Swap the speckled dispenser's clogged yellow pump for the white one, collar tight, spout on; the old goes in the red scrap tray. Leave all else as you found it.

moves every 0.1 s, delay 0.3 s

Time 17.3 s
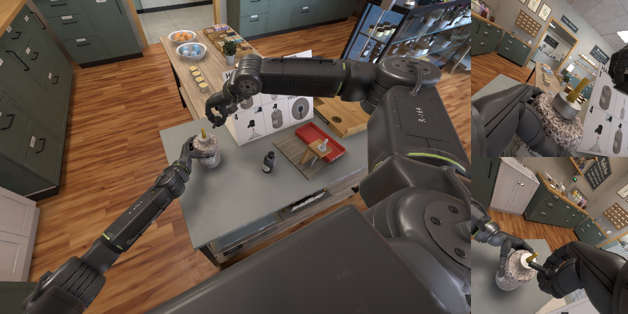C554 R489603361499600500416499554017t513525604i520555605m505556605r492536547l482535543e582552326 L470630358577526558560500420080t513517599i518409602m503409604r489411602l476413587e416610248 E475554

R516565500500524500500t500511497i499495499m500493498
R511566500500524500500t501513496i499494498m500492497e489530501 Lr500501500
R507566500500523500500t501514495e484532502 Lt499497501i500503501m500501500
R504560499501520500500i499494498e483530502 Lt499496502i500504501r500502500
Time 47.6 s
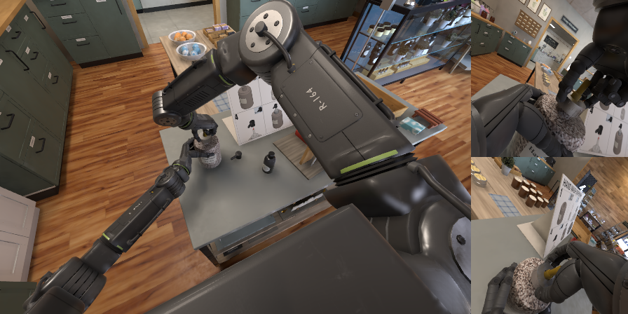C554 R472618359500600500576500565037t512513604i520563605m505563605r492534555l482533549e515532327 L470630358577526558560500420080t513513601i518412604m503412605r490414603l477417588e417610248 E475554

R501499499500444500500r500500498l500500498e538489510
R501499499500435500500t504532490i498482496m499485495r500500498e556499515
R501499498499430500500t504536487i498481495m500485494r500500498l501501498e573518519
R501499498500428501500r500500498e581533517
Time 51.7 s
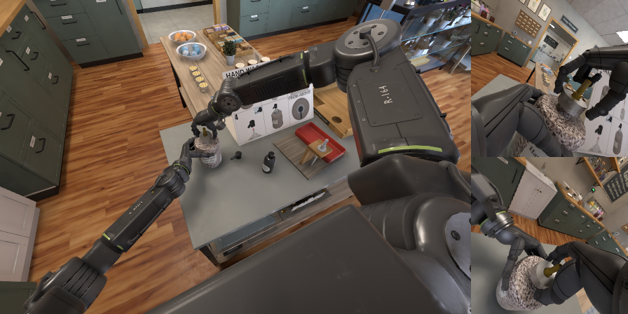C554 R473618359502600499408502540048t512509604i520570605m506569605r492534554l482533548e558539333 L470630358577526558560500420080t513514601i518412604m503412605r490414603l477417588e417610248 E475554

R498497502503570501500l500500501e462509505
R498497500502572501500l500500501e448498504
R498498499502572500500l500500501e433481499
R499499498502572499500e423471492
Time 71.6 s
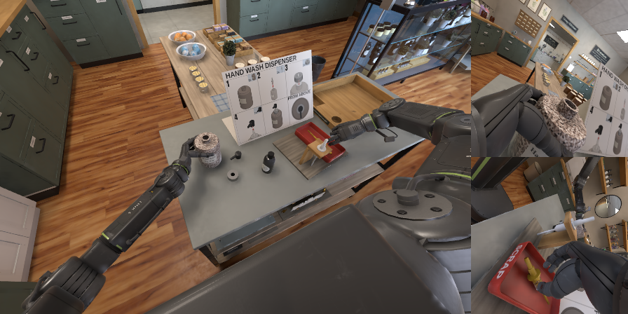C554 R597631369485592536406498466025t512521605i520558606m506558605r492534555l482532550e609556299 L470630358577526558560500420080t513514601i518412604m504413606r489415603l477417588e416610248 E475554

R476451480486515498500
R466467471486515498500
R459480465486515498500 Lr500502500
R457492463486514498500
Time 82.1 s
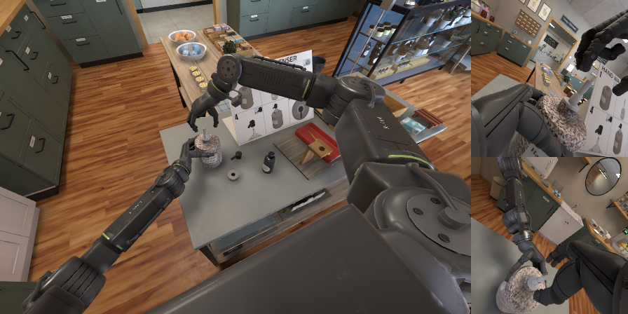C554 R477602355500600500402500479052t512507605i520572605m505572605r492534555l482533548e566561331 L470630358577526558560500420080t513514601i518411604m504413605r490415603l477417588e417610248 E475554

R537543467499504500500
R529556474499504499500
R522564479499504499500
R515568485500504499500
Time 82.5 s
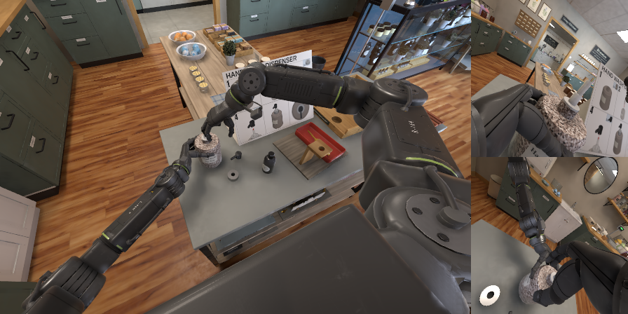C554 R490608345500600501401500484052t512507605i520572605m505572605r492534555l482533550e582561324 L470630358577526558560500420080t513514601i518411604m504413605r490415603l477417588e417610248 E475554

R510568489500504500500
R507558492500504500500
R504544494e496514498
R503527496
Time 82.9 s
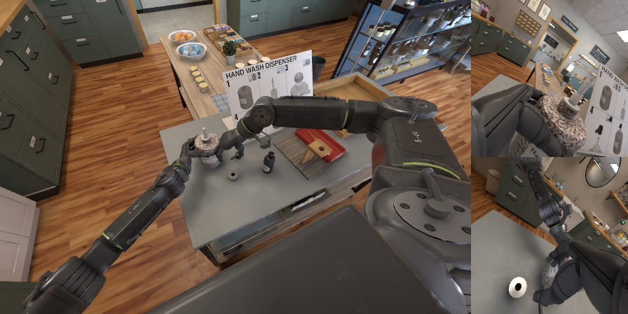C554 R495630339500600500401500489052t512507605i520572605m505572605r492534555l482533550e586568320 L470630358577526558560500420080t513514601i518411604m504413605r490415603l477417588e417610248 E475554

hold
hold
hold
hold
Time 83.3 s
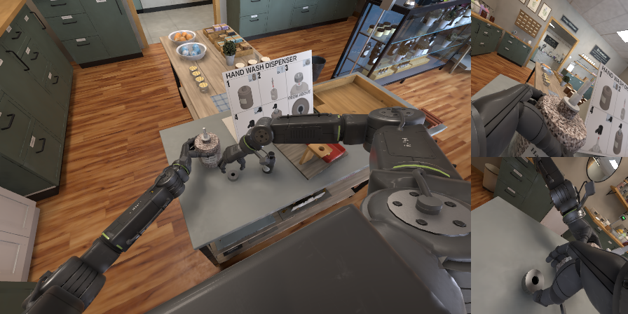C554 R497641338500600500400500491052t512507605i520572605m505572605r492534555l482533550e585572319 L470630358577526558560500420080t513514601i518411604m504413605r490415603l477417588e417610248 E475554

hold
hold
hold
R499499499
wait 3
R499502499t500502500i500498500m500499500
R499506499t501509499i499495500m500495499r500500499l500500499
R500512498t500503500i500498500m500498500r499500500l500499500 Li499508502m499502500r500502501
R500516498t500499500
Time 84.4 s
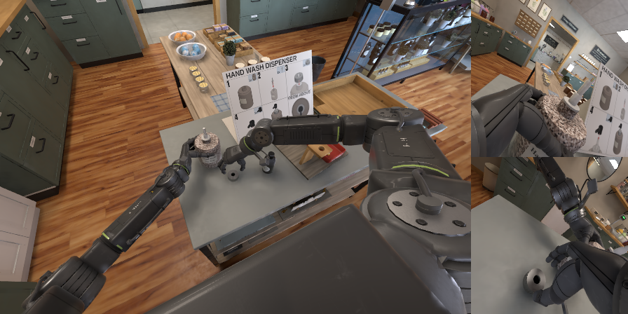C554 R496642338500600500400500491051t512508605i520571605m505572605r492534555l482533550e585572320 L470630358577526558560500420080t513514601i518411604m504413605r490415603l477417588e417610248 E475554

R500518498i500502500r500500501l500500501
R500518499t500502500i500497500m500497500
R500515499t500507500i500494500m500491500
R500510499t500504500i500495500m500495500 Lm500502501r500501500
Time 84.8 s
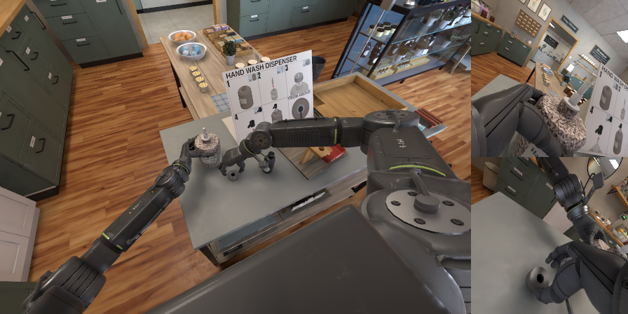C554 R496647338500600500400500491048t512509605i520570605m505570605r491534556l482533550e584574320 L470630358577526558560500420080t513514601i518411604m503413605r490415603l477417588e417610248 E475554

Rt500508499i500496500m500497499r500500499l500500499
Rt501518497i499493499m500494498r500500497l500500498
Rt502528492i499488498m500488496
Rt502524494m500489497l501500498
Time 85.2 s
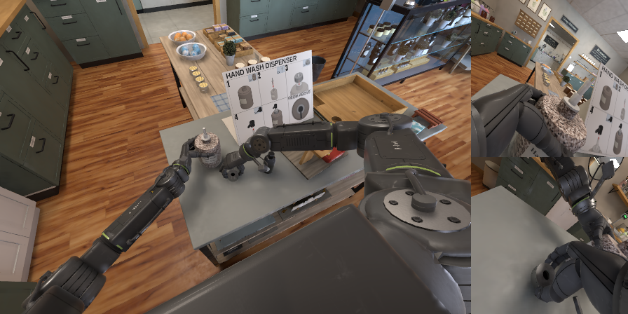C554 R496650338500600500400500491039t513513605i520565605m505565605r492534556l482533550e583576319 L470630358577526558560500420080t513514601i518411604m503413605r490415603l477417588e417610248 E475554

Rt502520495m500488497r500500498l501501498
Rr500500498
Rr500500498l500500498
Rr500500498l500500498
R500496499
R500489499r500500498l500500498
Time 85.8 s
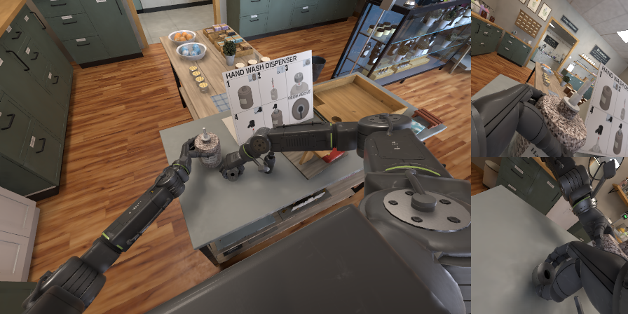C554 R496650338500600500400500491036t513516604i520564605m505564605r492534551l482533546e583576319 L470630358577526558560500420080t513514601i518411604m503413605r490415603l477417588e417610248 E475554

R499475499500498500500
R499458499500495500500m500489497r500500498l500500498
R497443501500491500500
R496434502500488500500t501522494r500501499l500501499
R492429505500486500500t502525493i498487497m500487496e496476510
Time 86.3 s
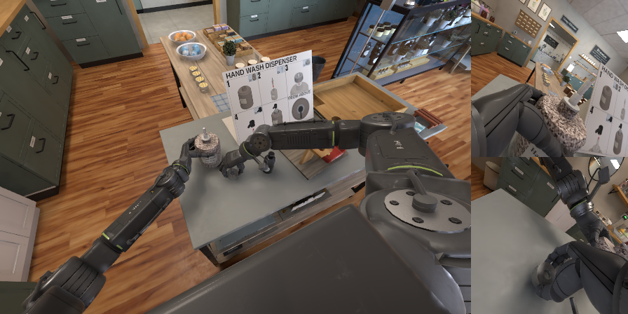C554 R496644338500600500401500489036t513516604i520564605m505564605r492534549l482533544e584574320 L470630358577526558560500420080t513514601i518411604m503413605r490415603l477417588e417610248 E475554

R489427508500485500500t502528492i498486497m500486496r499501499e489477513
R484429513500484500500t502529491i498485497m500485496r499501499l500501500e480478517
R478433518500484500500e470482520
R470443523500484500500r500501499e459484523
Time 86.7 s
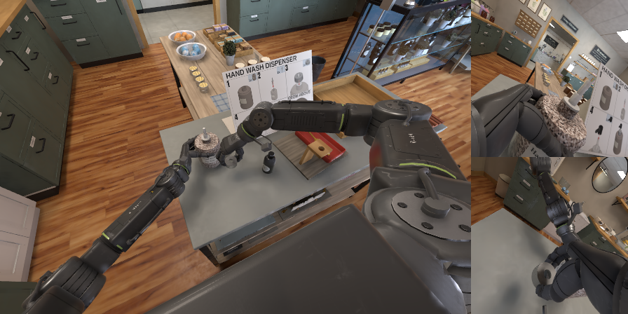C554 R494623340500600500403500476035t513516604i520564605m505564605r492535548l482534543e584566322 L470630358577526558560500420080t513514601i518411604m503413605r490415603l477417588e417610248 E475554

R463456529500484500500
R459472533499484500500e438491523
R458487534500484500500e434488520 Lt498490502i499509503m501502500
R464498529500486500500e441488514
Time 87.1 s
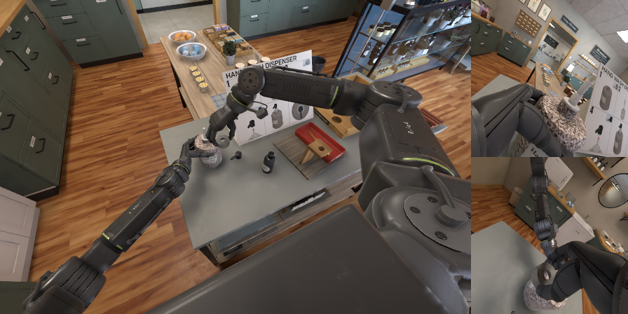C554 R486604348500600500409500459035t512516604i520563605m505564605r491536547l482535543e573561329 L470630358577526558560500420080t513514601i518411604m503413605r490415603l477417588e417610248 E475554

R474504520501489500500e454490509
R485505511501493500500e472493504
R493504505
hold
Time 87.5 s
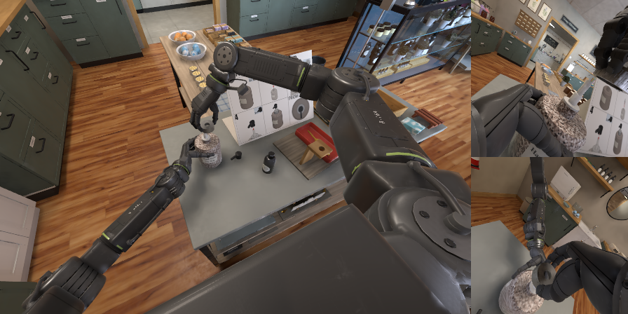C554 R474602357500600499417500444035t512516604i520563605m505564605r492536547l482535543e555558334 L470630358577526558560500420080t513514601i518411604m504413605r490415603l477417588e417610248 E475554

hold
hold
hold
R500502499501499500500
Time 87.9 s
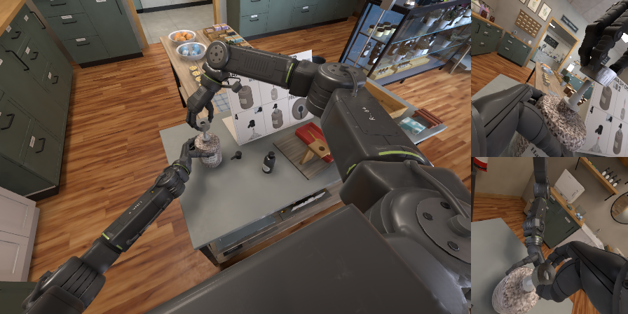C554 R472603359500600500419500442035t512516604i520563605m505564605r492536547l482535543e551556334 L470630358577526558560500420080t513513602i518411604m504413605r490414603l477417588e417610248 E475554

R501505499501498500500e497501500
R501511498500493500500t504529490e491498501
R501517498500488500500e485500501
R500520499500482500500e477500501
R500521499500479500500e475501499
R500519499500481500500e475501499
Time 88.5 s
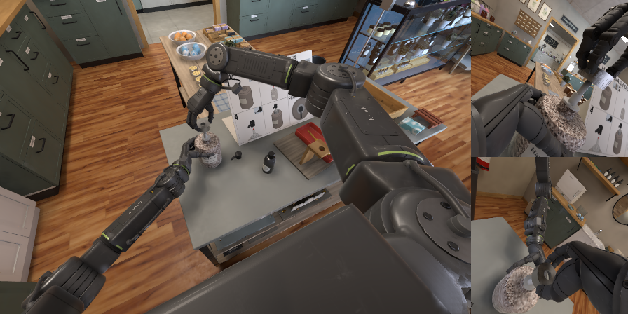C554 R473605359500600500421500438035t513516604i520563605m505564605r492536547l482535543e550556334 L470630358577526558560500420080t513513602i518411604m504413605r490414603l477417588e417610248 E475554

R500517498500485500500e477502500
R500513498501490500500e485501499
R500509499e490500499
Re493499500
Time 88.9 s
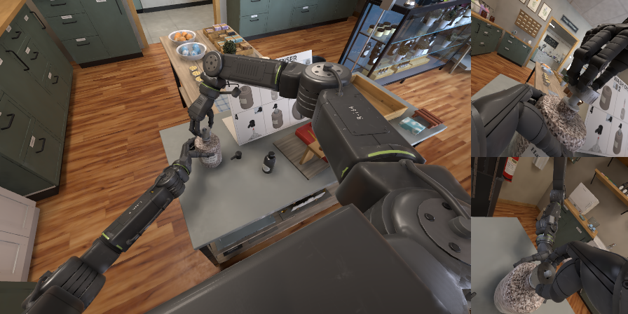C554 R473612359500600500436500423035t514516604i520564605m505564605r492536547l482535543e543557334 L470630358577526558560500420080t513513602i518411604m504413605r490414603l477417588e417610248 E475554

hold
hold
hold
Rt502528491m499485495
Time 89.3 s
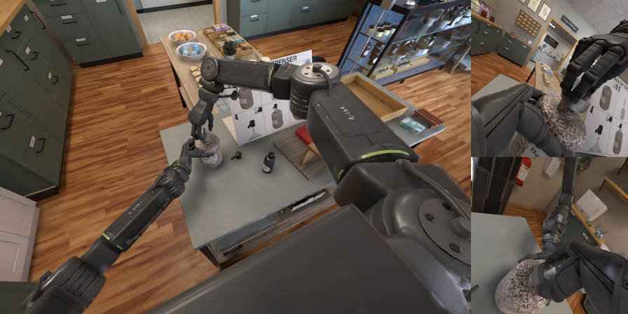C554 R473615359500600500441500419035t514516604i520564605m505564605r492536547l482535543e541556334 L470630358577526558560500420080t513513602i518411604m504413605r490414603l477417588e417610248 E475554

hold
hold
R501499498
hold
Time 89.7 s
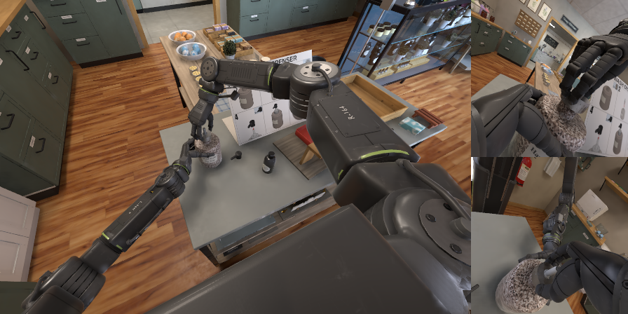C554 R472615359500600501441501419035t514516604i520564605m504564605r492536547l482535543e540556334 L470630358577526558560500420080t513513602i518411604m504413605r490414603l477417588e417610248 E475554

hold
hold
hold
R501500498t501528491
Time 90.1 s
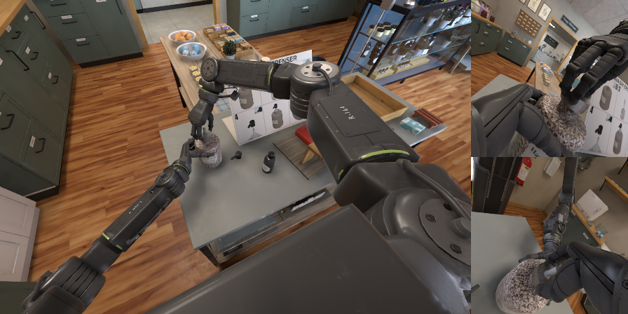C554 R473615359500600501441501419035t514516604i520564605m504564605r492536547l482535543e541556334 L470630358577526558560500420080t513513602i518411604m504413605r490414603l477417588e417610248 E475554

R501501499e496497500
R501502499e496497500
R500504499e496498499
R500505499e496501499
Re495502500
hold
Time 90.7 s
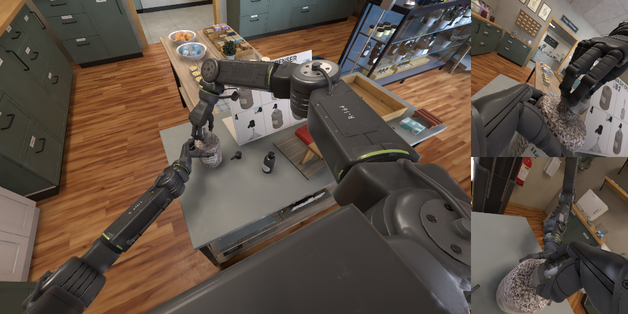C554 R473616359500600501441501419035t513516604i520564605m504564605r492536547l482535543e540555334 L470630358577526558560500420080t513513602i518411604m504413605r490414603l477417588e417610248 E475554

R500501498
hold
hold
hold
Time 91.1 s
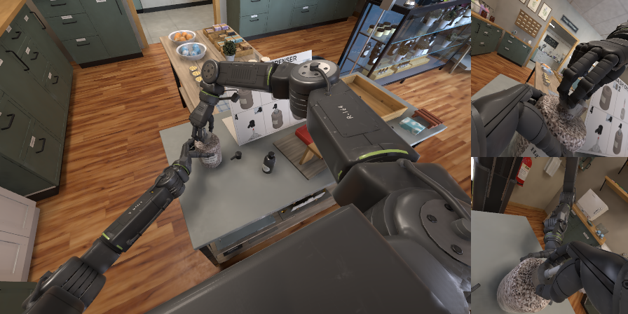C554 R473617359500600500441500419035t513516604i520563605m504563605r492536547l482535543e540556334 L470630358577526558560500420080t513513602i518411604m504413605r490414603l477417588e417610248 E475554

R500500498500514500500
R500501498500529500500
R500501499500546500500e540489500
R500501499500559500500
R500501499500566501500
R500501499500568502500e527456495
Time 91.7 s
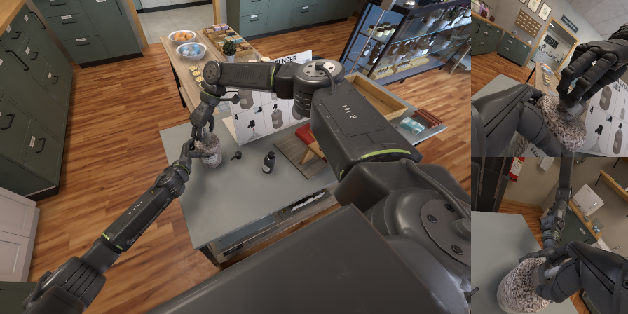C554 R473617359501600501427501431035t512516604i520563605m504563605r492536547l482535543e547554335 L470630358577526558560500420080t513513602i518411604m504413605r490414603l477417588e417610248 E475554

R500500499500558503500t501529491m501486496
R500500498500545503500
R500500499500535502500
R500500499500529501500e468453492
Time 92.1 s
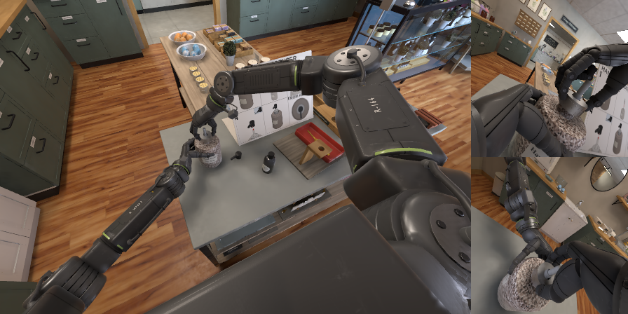C554 R472617360502600501400502495035t513516604i520563605m504563605r492536547l482535543e557542334 L470630359577526558560500420080t513513602i518411604m504412605r490414603l477417588e417610249 E475554

R501500498499527500500
R500502497499535500500e506511502
R500501498500549500500e519542508
R501500501502563501500t507528492
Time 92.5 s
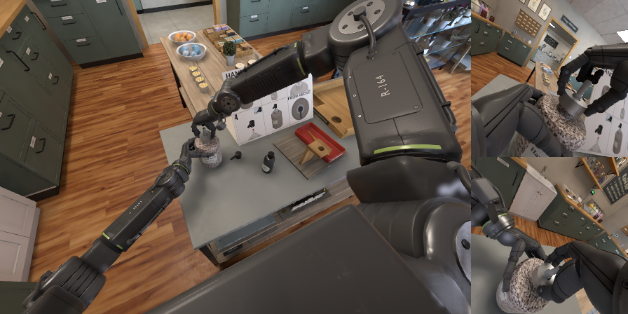C554 R472617359500600501406500535035t511515604i520562605m506563605r492536547l482535543e549527332 L470630359577526558560500420080t513513602i518411604m504412605r490414603l477417588e417610249 E475554

R502499503503571501500
R502499502503574501500t510528491i498486496m499482495e465519505
R501499501502574501500e448503501
R501500500502573500500e434489495
